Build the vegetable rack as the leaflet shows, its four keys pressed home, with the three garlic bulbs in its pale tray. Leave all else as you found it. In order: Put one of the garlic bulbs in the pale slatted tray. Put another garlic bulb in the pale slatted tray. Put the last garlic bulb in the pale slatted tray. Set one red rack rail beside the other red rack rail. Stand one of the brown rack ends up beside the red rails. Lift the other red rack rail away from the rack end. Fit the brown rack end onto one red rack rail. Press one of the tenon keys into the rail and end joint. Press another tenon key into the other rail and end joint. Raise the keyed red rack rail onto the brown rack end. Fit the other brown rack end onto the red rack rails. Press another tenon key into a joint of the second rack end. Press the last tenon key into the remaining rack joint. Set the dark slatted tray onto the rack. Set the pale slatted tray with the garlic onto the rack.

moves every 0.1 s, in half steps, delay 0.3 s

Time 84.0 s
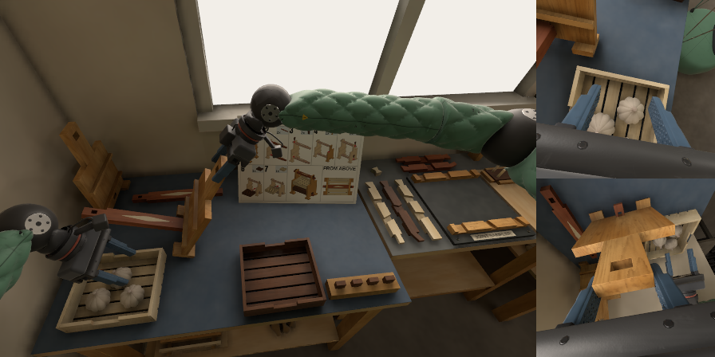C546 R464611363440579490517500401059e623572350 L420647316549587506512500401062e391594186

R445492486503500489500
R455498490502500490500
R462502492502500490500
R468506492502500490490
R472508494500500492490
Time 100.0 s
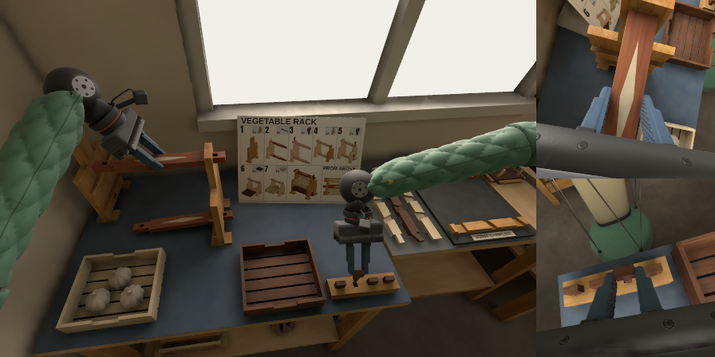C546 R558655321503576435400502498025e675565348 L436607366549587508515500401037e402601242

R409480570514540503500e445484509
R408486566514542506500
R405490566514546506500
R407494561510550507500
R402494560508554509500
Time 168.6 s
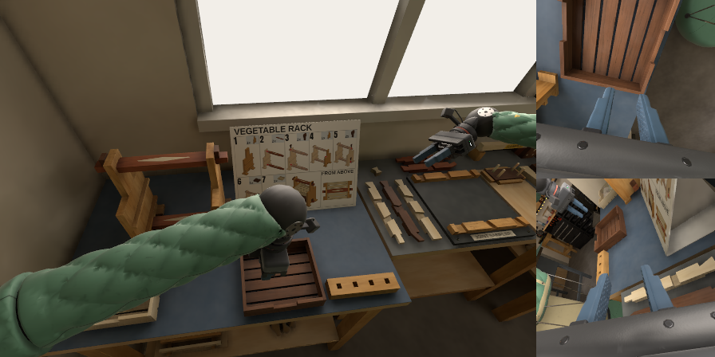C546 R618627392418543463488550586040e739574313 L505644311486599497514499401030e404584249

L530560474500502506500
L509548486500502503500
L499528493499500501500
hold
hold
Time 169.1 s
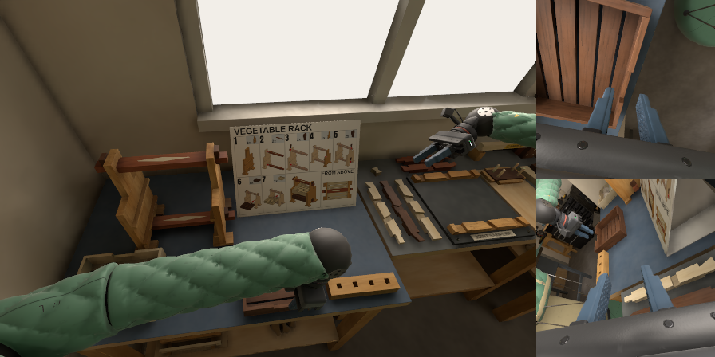C546 R618627392418543463488550586040e739574314 L517660303479598497514500401030e411592261

hold
hold
hold
L496500498
L494500497
hold
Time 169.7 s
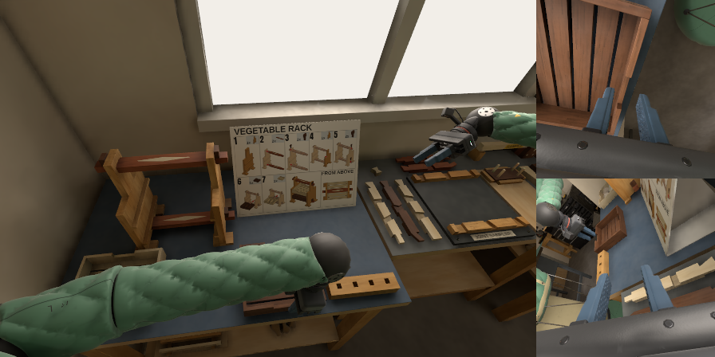C546 R618627392418543463488550586040e739574313 L517662303479598496514499401030e411594262

hold
L496512498503500500500
L493530498
L490542498501500499500
L490544498
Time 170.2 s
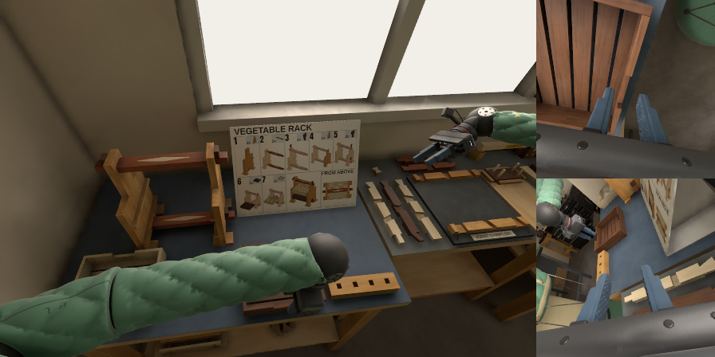C546 R618627392418543463488550586040e739574313 L516662303479598496514499401030e411594261

L489540497
L492530497
L496516496
hold
L499498499
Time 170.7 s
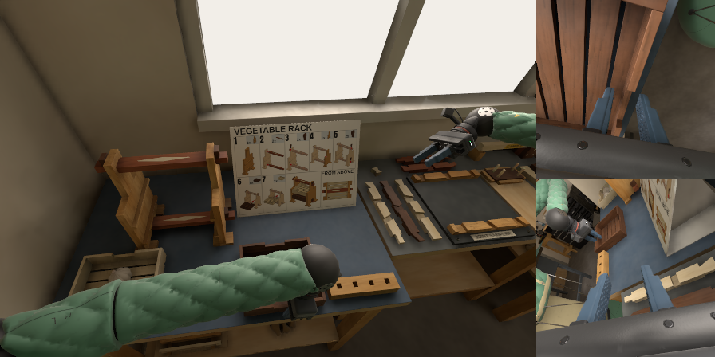C546 R618627392418543463488550586040e739574313 L514674303479598497514500401030e410600258

L500498500500502500470
hold
hold
hold
hold
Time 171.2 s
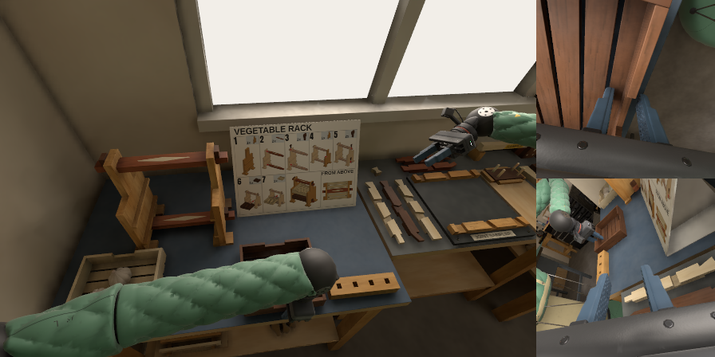C546 R618627392418543463488550586040e739574313 L514676303479598497513500401030e410601258

hold
L497494497
L497482497
L493468498
L473464495
L449468490e473476454
L423470485503498500500e458470424
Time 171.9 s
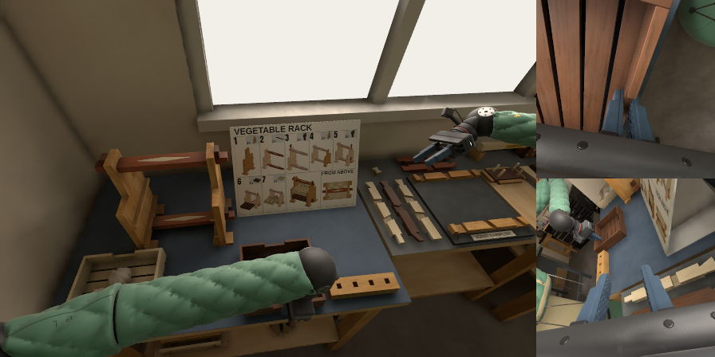C546 R618627392418543463488550586040e739574313 L513673303479598497513499401008e409599258

L403468485e452468403
L396470483e456472396
L393470486e462478393
L398474489e470480402
L404478492e478484413
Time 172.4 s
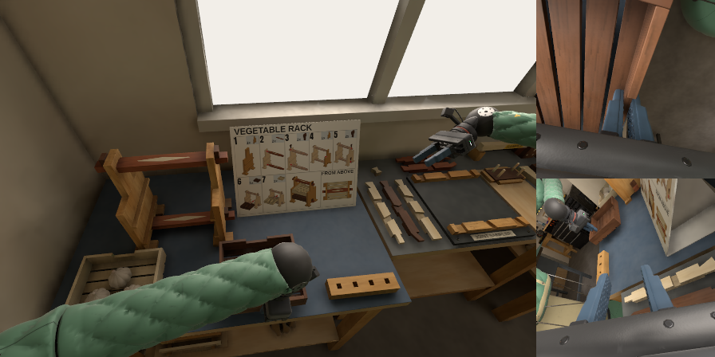C546 R618626392418543463488550586040e739574313 L495666300480598497514500401008e398591234

L398480492e482484412
L396482492
L397482493
L404486495
L426490501
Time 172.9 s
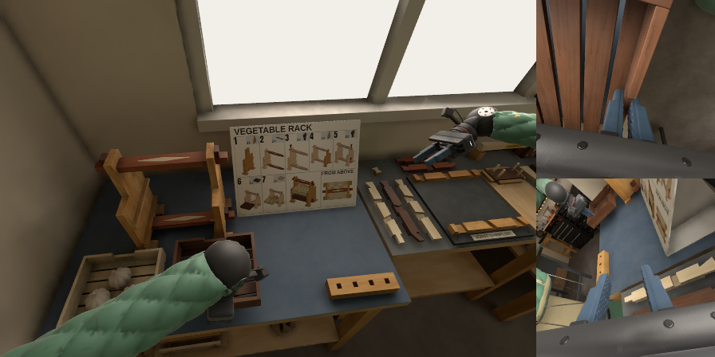C546 R618627392418543463488550586040e739574314 L470660298480598497513499401008e392587211

L452494504
L479496504
hold
hold
hold
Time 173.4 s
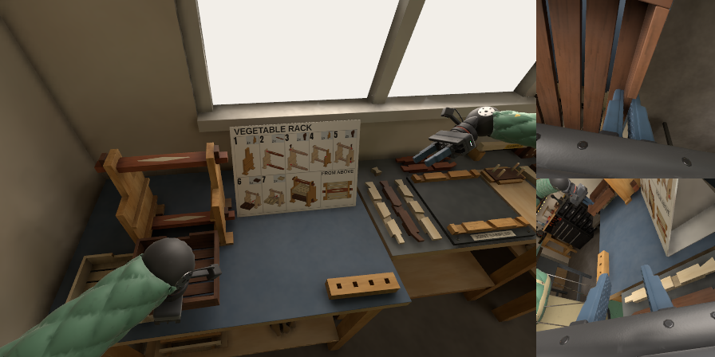C546 R617626392418543463488550586040e739573314 L447658297480598497514500401008e390585194

hold
hold
L503494500
hold
L503496500
hold
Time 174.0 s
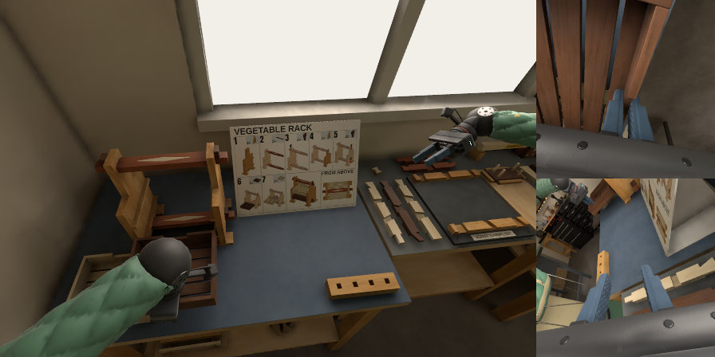C546 R617626392418543463488550586040e739573314 L446658297480598497514500401008e390585193

hold
hold
L501496504503500500500
L501498513
L498498521504500502500
L498498527
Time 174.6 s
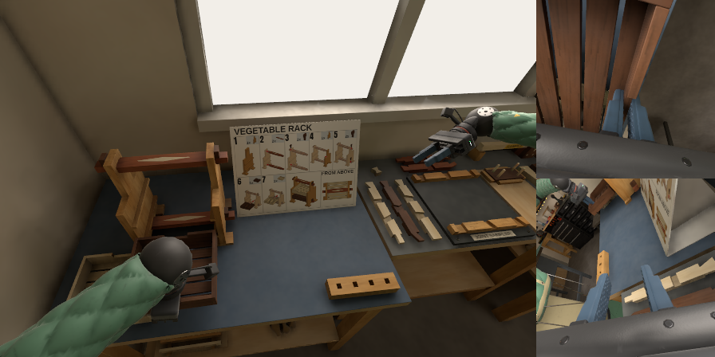C546 R617626392418543463488550586040e739573314 L447658298480598497514500401008e390585194

L499496531
L496496537
L493498545e504498551
L493496556e507494562
L493494568
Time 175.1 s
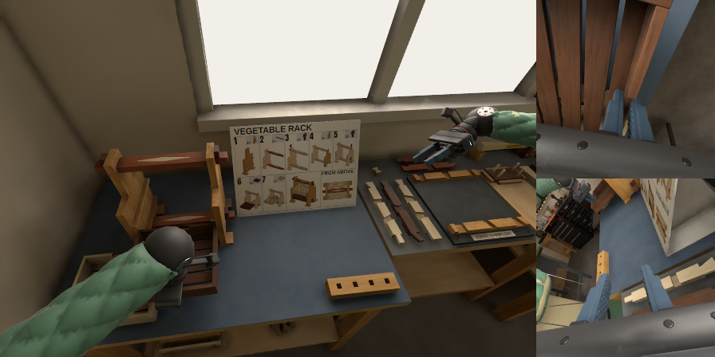C546 R617627392418543463488550586040e739573314 L446659306479598498514501401008e391586201

L491496578
L489496582
L489494582
L491494578
L491494572
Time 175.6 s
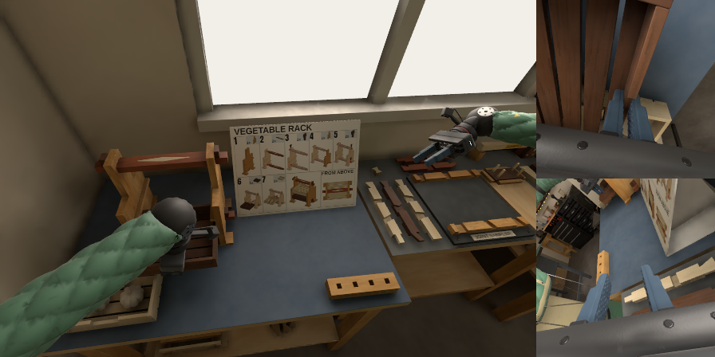C546 R617627392418543463488550586040e739574314 L443659326479598498514500401008e393585217

L492494555e517498558
L495496538
L498498524503500500500
L498502513
L500502506
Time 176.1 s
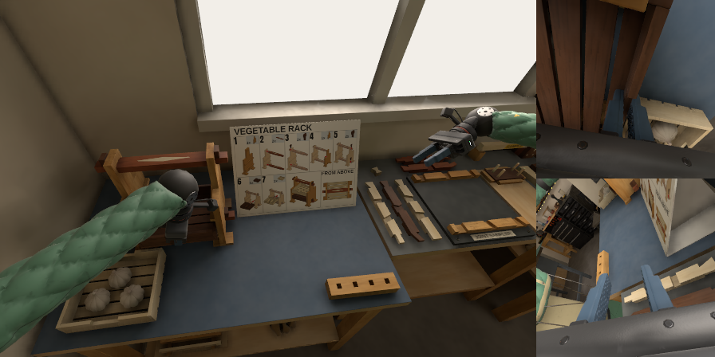C546 R617627392418543463488550586040e739574313 L440659342479598498514501401008e396586230

hold
hold
hold
L500500497500500500521
hold
hold
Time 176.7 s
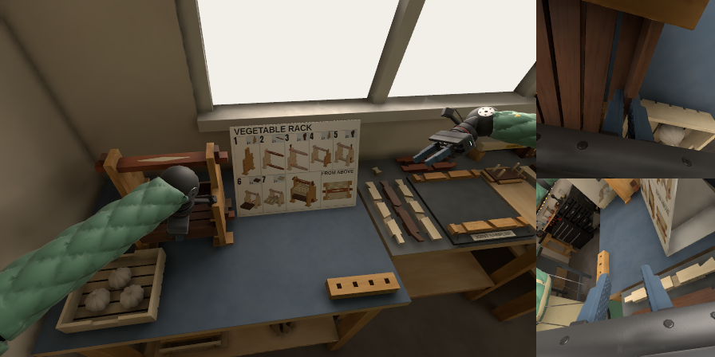C546 R618627392418543463488550586040e739574313 L440660345479598498514501401008e397586233

hold
hold
hold
L502488496
L500472492
L502458487
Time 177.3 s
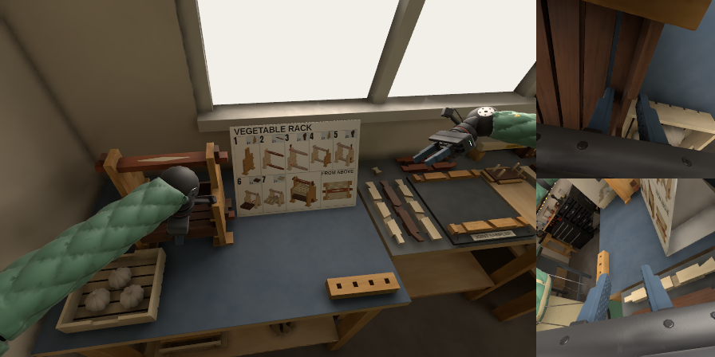C546 R618627392418543463488550586040e739574313 L440660345479598498514501401029e397586233

L503456483
L503462475
L504474460
L497484450500500497500
L483492442
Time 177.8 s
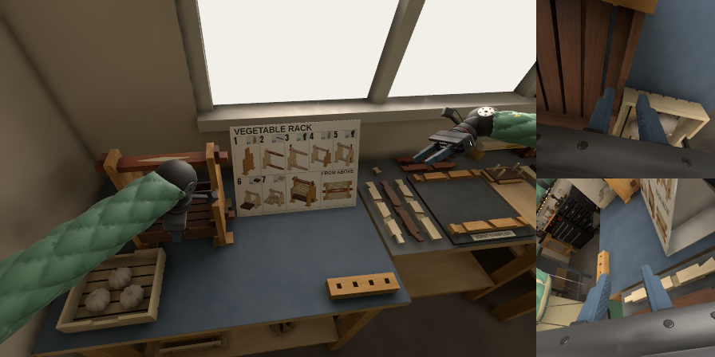C546 R618626392418543463488550586040e739574313 L441652342479598498514501401029e396584231

L466500430500500492500e485500432
L455508418500500483500e482496409
L443516411500500480500
L440520414502500482500
L433522418502500484500
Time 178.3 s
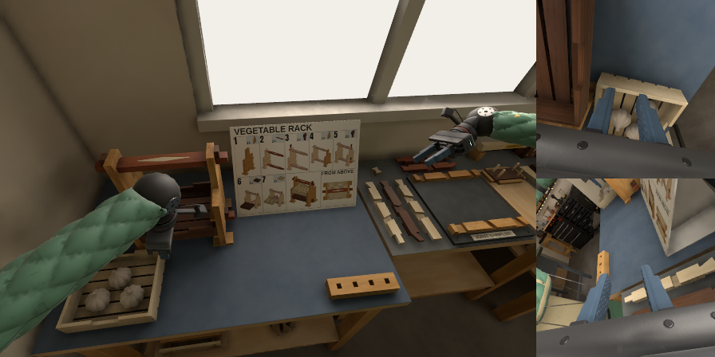C546 R618626392418543463488550586040e739574313 L436650327484599498514501401029e393583216

L433526423500500492500
L431526428500500494500
L434526430
L446520443500500497500
L464518459500500497500
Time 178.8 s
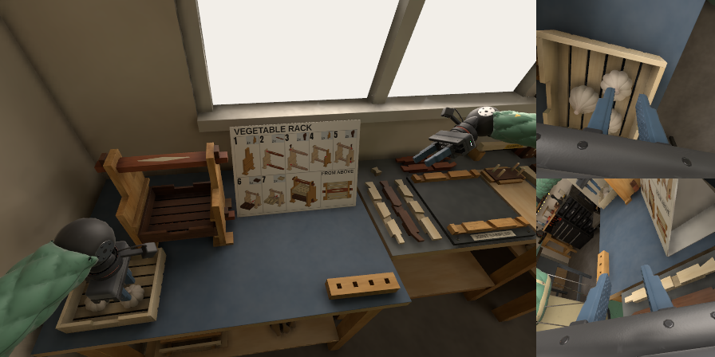C546 R617626392418543463488550586040e739574314 L416658302498600500514500401029e391584180

L481510477
hold
L500498497
hold
hold
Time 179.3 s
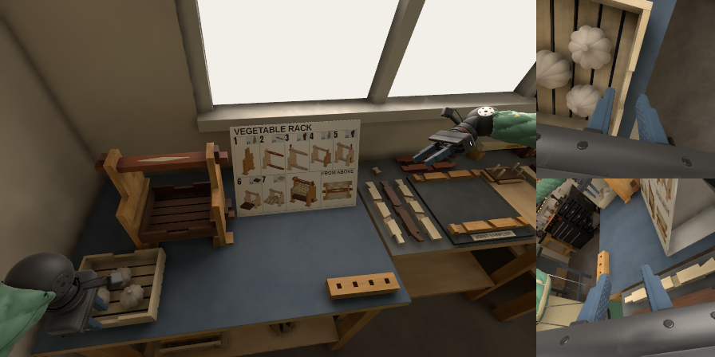C546 R617626392418543463488550586040e739574314 L407663293500600500514500401029e392583170

L504510499
L506528500501500499500
L504540499
L503544497
L501540499
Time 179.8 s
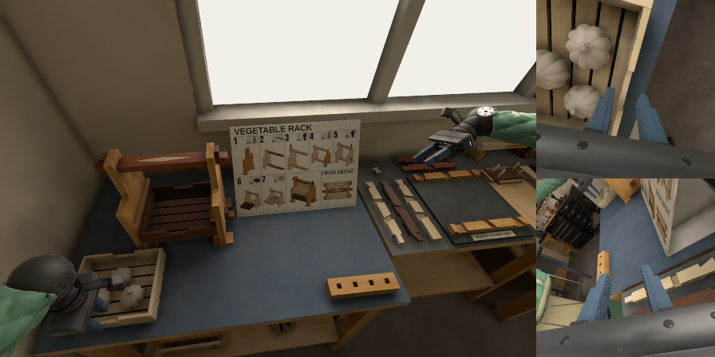C546 R617626392418543463488550586040e738574314 L407666293500600500514500401029e392583170

L503530500
L501512499
L501500499501500501472
hold
hold
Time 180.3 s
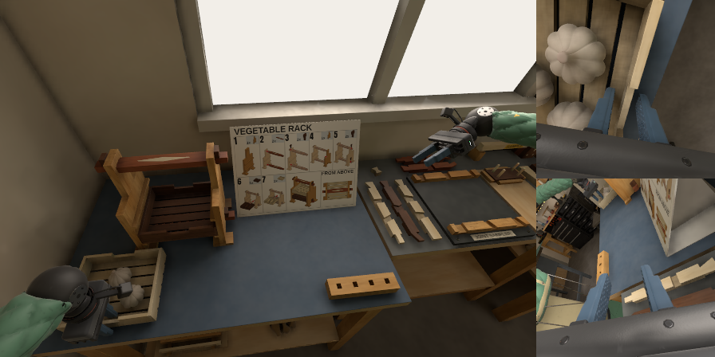C546 R617626392418543463488550586040e739574314 L407676293501600500514500401029e391584172

hold
L501494499
L501482499
L506468497
L523462492
L543462487
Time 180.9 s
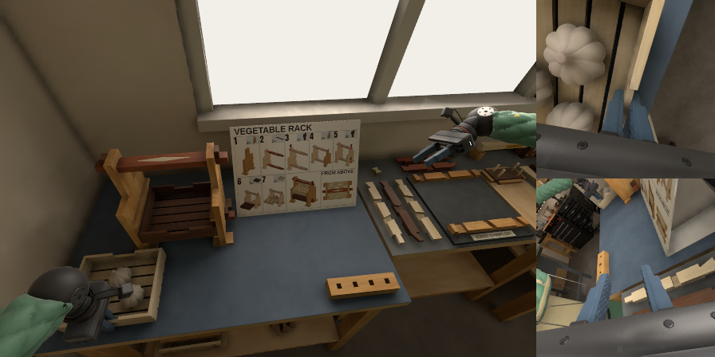C546 R617626392418543463488550586040e739574314 L407676293500600500514500401008e391584172

L568450488
L584436492
L586424501
L583414509
L582408513
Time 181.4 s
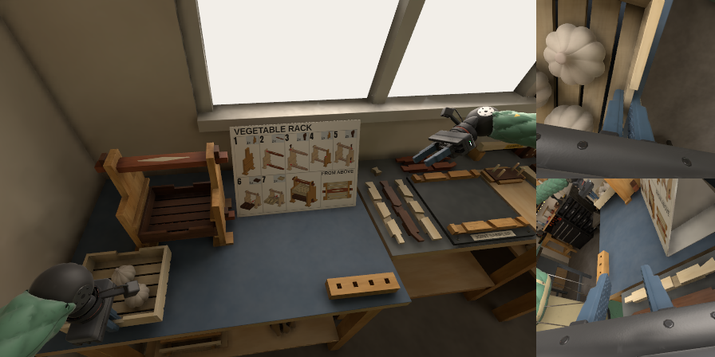C546 R617626392418543463488550586040e739574314 L416667291500600500514500401008e392583170

L577410515
L569422514e493492554
L562436516e494490555
L539462518e495494549
L524484519e496502545
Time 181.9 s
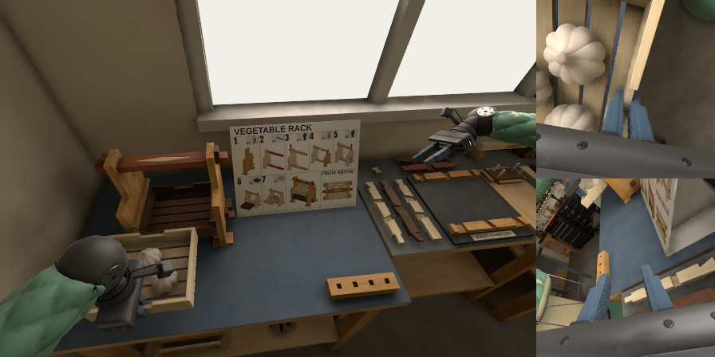C546 R617627392418543463488550586040e738574314 L438646293500600500514500401008e391583175

L510494513e498502530
Le498500518
hold
hold
L500496506506500500500
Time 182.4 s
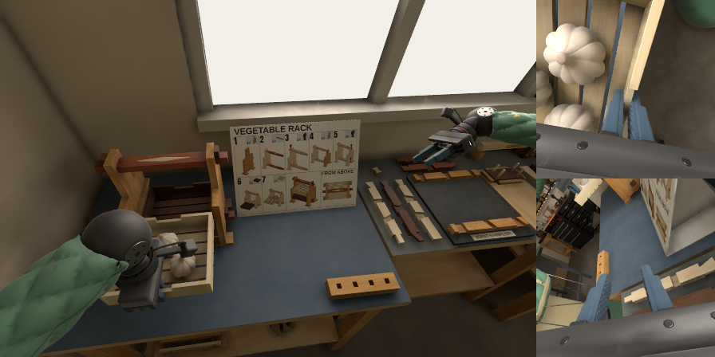C546 R617627392418543463488550586040e738573314 L447638298500600499514499401008e390581185

L498498516
L497496520504498502500
L497496525
L498496530
L498496535
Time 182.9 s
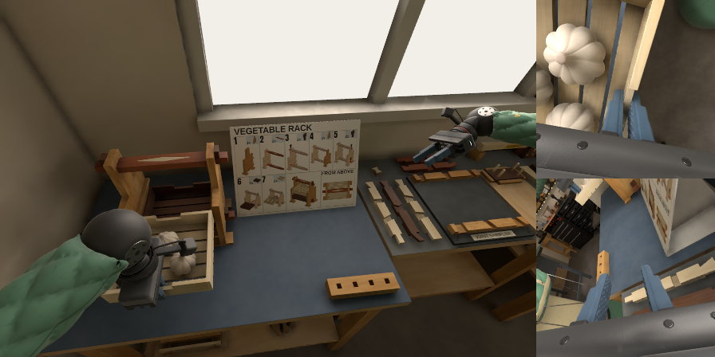C546 R618626392418543463488550586040e739573314 L447638300500600501514501401008e390581186

L493496545
L493496556e501498565
L491496569e504498576
L491494578e506498582
L491494580e511500584
